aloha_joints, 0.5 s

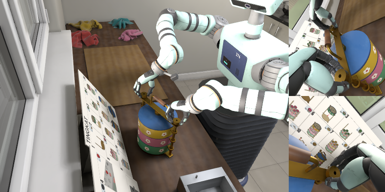R joints 112 24 -85 82 97 -96 121, 553 72 215, 1 0 -100, 99 -10 1, 20, tips 12 22 104, 19 55 105, 3 56 105. L joints 103 93 -94 118 121 -48 4, 477 245 214, 1 0 -100, -66 76 -1, 20, tips 13 -21 104, 19 -56 106, 3 -53 105. Torso joints 222. Base. Camera 777 778 796, -24 -75 -62, -96 26 5
[1.799, 1.621, -1.637, 2.053, 2.117, -0.837, 0.069, 0.25, 0.013, -0.021, 0.104, 0.019, -0.056, 0.106, 0.003, -0.053, 0.105, 1.957, 0.422, -1.486, 1.439, 1.695, -1.680, 2.107, 0.25, 0.012, 0.022, 0.104, 0.019, 0.055, 0.105, 0.003, 0.056, 0.105, 0.222, 0.000, 0.000, 0.000]

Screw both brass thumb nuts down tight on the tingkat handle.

[1.809, 1.626, -1.642, 2.067, 2.101, -0.851, 0.117, 0.29, 0.013, -0.020, 0.104, 0.019, -0.057, 0.106, 0.003, -0.054, 0.105, 1.949, 0.435, -1.476, 1.452, 1.692, -1.670, 2.085, 0.28, 0.012, 0.021, 0.104, 0.019, 0.056, 0.105, 0.003, 0.058, 0.105, 0.222, 0.000, 0.000, 0.000]
